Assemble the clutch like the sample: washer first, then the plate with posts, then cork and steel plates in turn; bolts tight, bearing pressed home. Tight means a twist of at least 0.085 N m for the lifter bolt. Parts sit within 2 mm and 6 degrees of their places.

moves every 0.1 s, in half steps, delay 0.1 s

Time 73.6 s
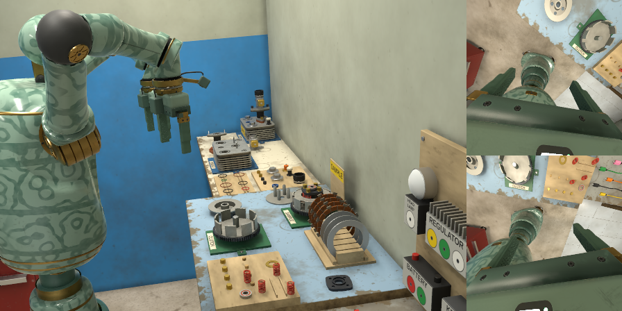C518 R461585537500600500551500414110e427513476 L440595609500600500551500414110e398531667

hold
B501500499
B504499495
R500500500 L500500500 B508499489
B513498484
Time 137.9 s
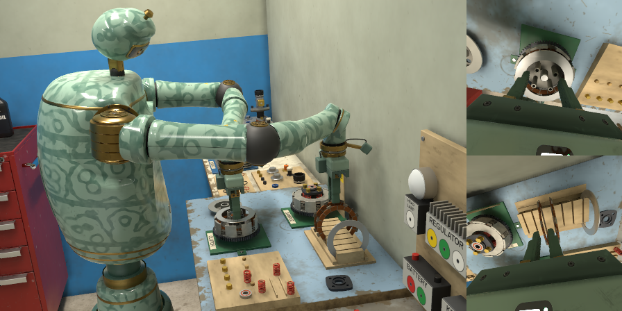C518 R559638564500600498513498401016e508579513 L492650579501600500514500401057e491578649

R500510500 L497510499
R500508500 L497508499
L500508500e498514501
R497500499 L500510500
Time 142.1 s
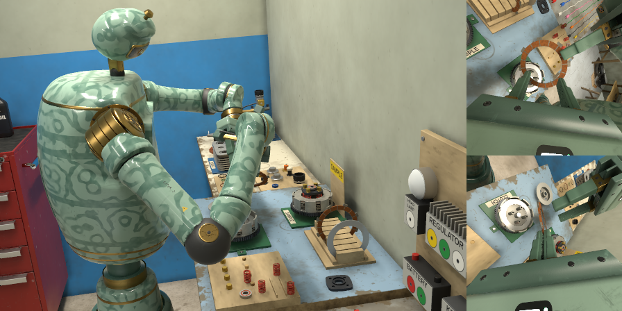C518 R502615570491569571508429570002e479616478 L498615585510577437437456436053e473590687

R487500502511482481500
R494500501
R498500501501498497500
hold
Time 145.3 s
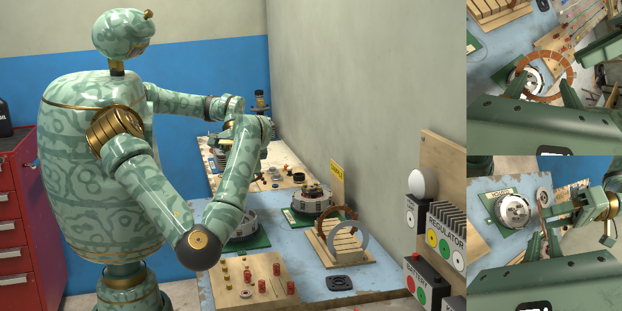C518 R501611565490566574494425566016e475618475 L499623579510577438438456435064e475595682

R552490457474548546500 L486536498540480518500
R564502462466564559500 L482546500548474521500
R566510467465572560500 L481550503552472519500
R566514472465576555500 L481552503551472517500
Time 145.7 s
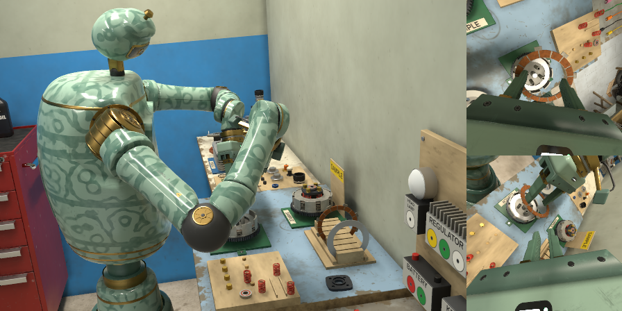C518 R511609556491575566538442572016e480604468 L496630578507592461452468418064e484586671

R565514475466580553500 L483554502546474513500
R566516476466584548500e537454522 L485548501536478509500
R565518479466588544500e535460525 L490540503524486504500
R565520482468588538500 L495528503513492503500
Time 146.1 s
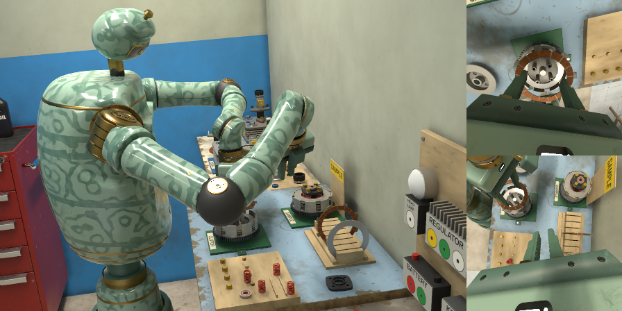C518 R527613549493588547594489534016e488592470 L493643579502600497473497404064e491578653

R565520482468590534500 L496518500
R565522482468594529500 L497510499
R566524481468596525500 L500504500
R566528481469596519500
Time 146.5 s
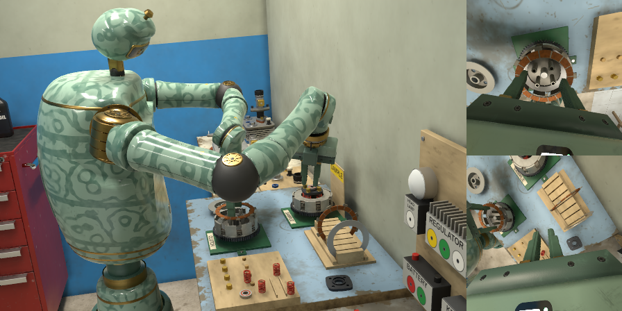C518 R542618544496596527593514465016e495583476 L492646579501600500475501403064e491579649

R565534482471598514500
R563542483473594509500
R561550483476590505500
R548552485480574501500
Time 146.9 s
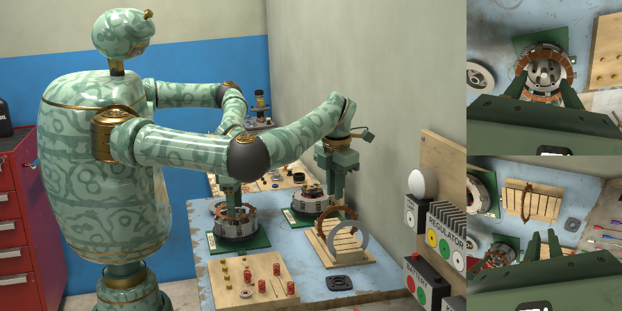C518 R556626539499600507543507410016e501578486 L492647579501600500475500403064e491579650

R530548492486546498500
R513540498493524499500 L497498499502500499500
R503528501499510498500
R501516502
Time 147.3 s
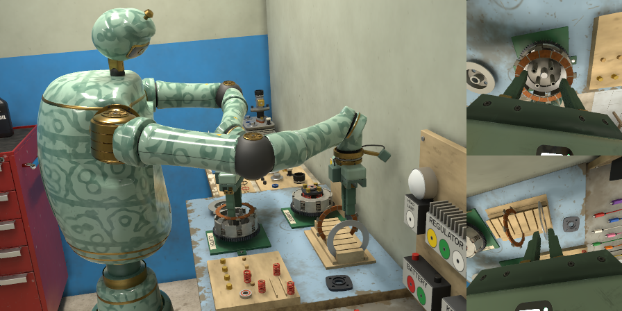C518 R562635537500600498513498401016e504579494 L492646579501600501475501403064e491579649

hold
hold
hold
L500500500
hold
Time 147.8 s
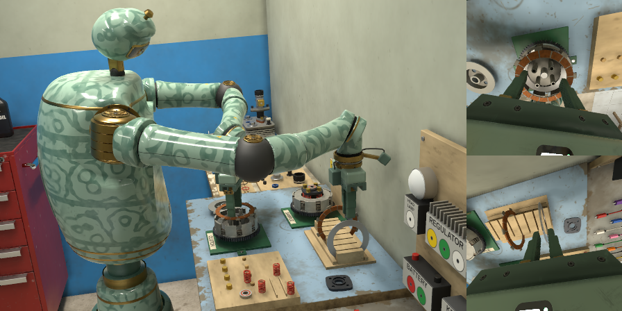C518 R562637537500600499513499401016e504581494 L492646579501600501475501403064e491579649

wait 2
R497500499 L498500501
R496504500 L498504501
R496508500 L500506500499500498500
R497510499 L500508500
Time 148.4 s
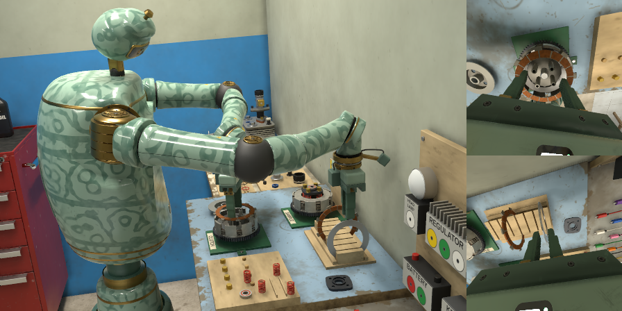C518 R562637537500600499513499401016e504581494 L492647579501600501475501403064e491579649

R498510501 L500510500
R498510501 L499510498499500498500
R498508501 L499508498
R497508499 L498508501e498514501
